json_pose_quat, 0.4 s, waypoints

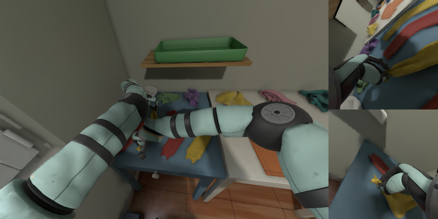R 428 242 790, 0 0 -100, 29 96 0, 0, tips 14 36 102, 17 50 105, 4 48 105. L 680 276 790, 0 0 -100, -55 84 0, 0, tips 14 -38 102, 25 -47 104, 3 -47 104. Base. Head 17 29. Camera 219 29 1258, 68 26 -68, 29 -96 -8
{"right": {"position": [0.428, 0.242, 0.790], "rotation": [0.000, 0.148, 0.989, 0.000], "gripper": 0.000, "thumb": [0.014, 0.036, 0.102], "index": [0.017, 0.050, 0.105], "middle": [0.004, 0.048, 0.105]}, "left": {"position": [0.680, 0.276, 0.790], "rotation": [0.001, 0.286, -0.958, 0.002], "gripper": 0.000, "thumb": [0.014, -0.038, 0.102], "index": [0.025, -0.047, 0.104], "middle": [0.003, -0.047, 0.104]}, "base": [0.000, 0.000, 0.000], "head": [0.300, 0.500]}

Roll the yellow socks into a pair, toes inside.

{"right": {"position": [0.431, 0.229, 0.840], "rotation": [-0.001, 0.148, 0.989, 0.000], "thumb": [0.017, 0.060, 0.089], "index": [0.017, 0.029, 0.096], "middle": [0.004, 0.040, 0.100]}, "left": {"position": [0.684, 0.264, 0.840], "thumb": [0.017, -0.062, 0.088], "index": [0.017, -0.032, 0.096], "middle": [0.004, -0.038, 0.100]}}
